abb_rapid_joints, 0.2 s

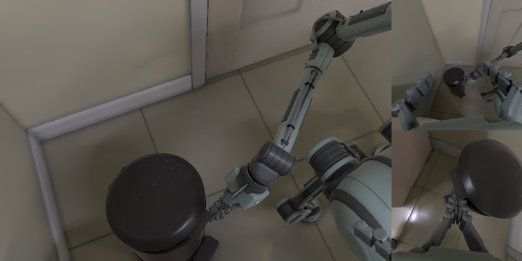R joints -4 32 -26 113 7 -67 -142, 500 -216 395, 55 -1 -84, -1 -100 0, 0. L joints 86 47 -65 110 -60 54 -22, 506 -29 894, 6 -88 -47, -99 -10 7, 116. Torso joints 138. Camera 647 -50 1385, -20 -35 -92, -86 51 0
T_ROB_R: MoveAbsJ [-3.5,32.3,-26.1,113.3,7.0,-66.7,-142.1], vmax, fine, tool0;
T_ROB_R: g_MoveTo 0.0;
T_ROB_L: MoveAbsJ [85.7,47.0,-65.4,109.7,-59.8,54.4,-22.4], vmax, fine, tool0;
T_ROB_L: g_MoveTo 116.0;
Set_torso [137.7];

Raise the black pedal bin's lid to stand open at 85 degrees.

T_ROB_R: MoveAbsJ [-2.0,34.1,-23.3,118.8,9.3,-72.8,-141.4], vmax, fine, tool0;
T_ROB_R: g_MoveTo 0.1;
T_ROB_L: MoveAbsJ [85.8,47.0,-65.3,109.6,-59.8,54.5,-22.3], vmax, fine, tool0;
Set_torso [136.5];
